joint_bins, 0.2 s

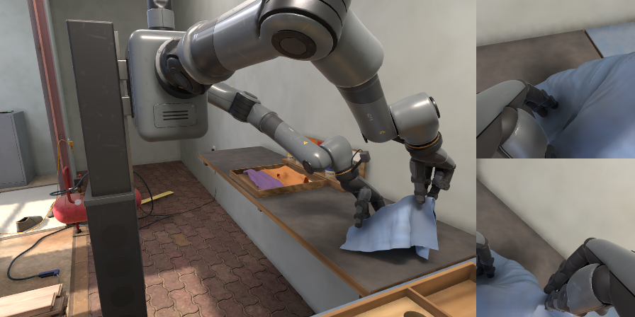R joints 41 99 -68 116 59 -29 45, 549 -394 960, -1 0 -100, 99 11 -1, 0, tips 15 40 125, 24 54 125, 6 53 126, -14 43 56. L joints 69 -4 -90 59 48 -46 111, 522 -288 844, -26 -50 -83, -94 -7 34, 95, tips 17 9 123, 29 -103 125, 6 -103 125, -13 -40 66. Torso joints 711. Base. Camera -77 -822 1218, 36 90 -25, 93 -38 -1

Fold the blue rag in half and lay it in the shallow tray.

128 128 128 128 128 128 128 0 128 128 128 128 128 128 128 128 128 128 128 128 128 127 128 127 128 128 128 253 128 128 128 128 128 128 128 128 128 128 128 128 128 128 128 128
